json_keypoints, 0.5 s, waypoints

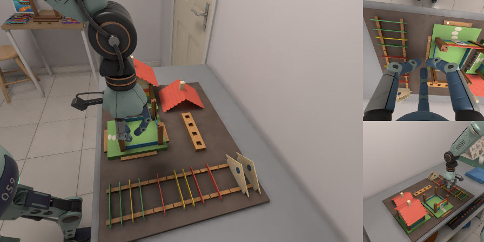R 396 2 954, 0 -1 -100, 42 91 0, 14, tips 0 -15 147, 13 7 147, -13 8 146. Base. Camera 409 -334 1320, 25 67 -70, 96 -27 8
{"arm": {"points": [395.6, 3.1, 1073.8, 389.1, -12.8, 953.8, 403.2, 17.6, 953.7], "thumb": [0.0, -14.6, 147.0], "index": [12.8, 7.3, 146.6], "middle": [-12.8, 7.9, 146.5]}, "base": [0.0, 0.0, 0.000]}

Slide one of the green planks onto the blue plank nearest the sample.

{"arm": {"points": [331.9, -103.6, 1048.0, 316.1, -106.2, 927.9, 349.0, -101.9, 928.1], "index": [12.3, 7.4, 146.9], "middle": [-12.9, 8.0, 146.5]}}
